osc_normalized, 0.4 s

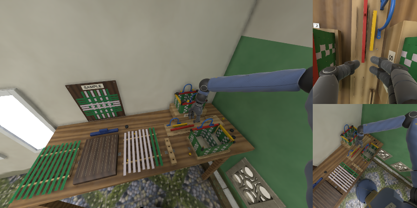R 784 -309 112, 4 1 -100, 96 26 4, 27, tips 0 -25 176, 15 24 178, -15 24 178. Base. Camera 144 -4 826, 76 3 -65, 4 -100 0

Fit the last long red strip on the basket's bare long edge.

[0.002, 0.004, -0.224, -0.018, 0.069, -0.002, 0.65, 0.000, 0.000, 0.000, 0.000, 0.000, 0.000, 0.000, 0.000, 0.000, 0.000, 0.000, 0.000]
